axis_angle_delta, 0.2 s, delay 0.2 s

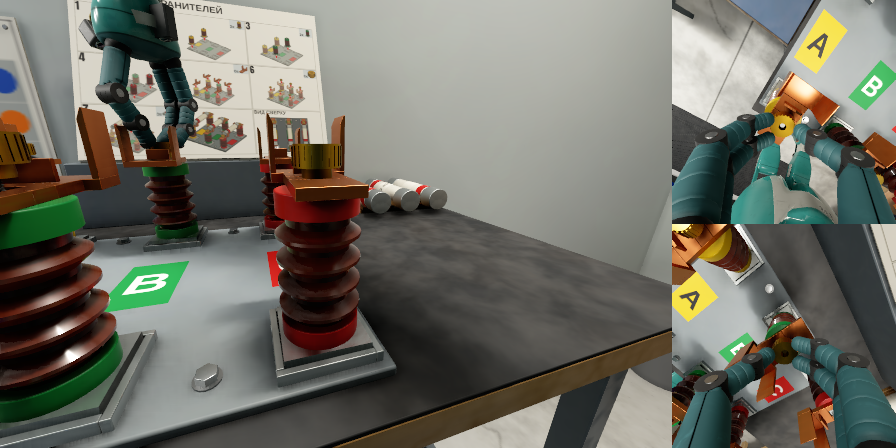R 596 -5 152, 0 -1 -100, 76 -65 0, 17, tips 0 -18 145, 12 16 146, -12 16 146. L 376 179 156, -1 0 -100, 35 -94 0, 19, tips 0 19 145, 12 -18 146, -12 -17 146. Base. Camera 180 -43 142, 85 -44 -29, -46 -89 0

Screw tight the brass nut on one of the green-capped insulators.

right position: 0.2 0.1 -0.1; rotation: 0.00 -0.01 -1.00 53.4; gripper: 0.0; thumb: 0.0 0.4 -0.1; index: 0.0 -0.3 -0.1; middle: 0.0 -0.5 -0.1
left position: 0.1 0.1 0.1; rotation: 0.01 -0.01 1.00 50.0; gripper: 2.7; thumb: 0.0 0.4 0.1; index: 0.0 -0.4 0.0; middle: 0.0 -0.5 0.1
base: 0.0 0.0 0.0
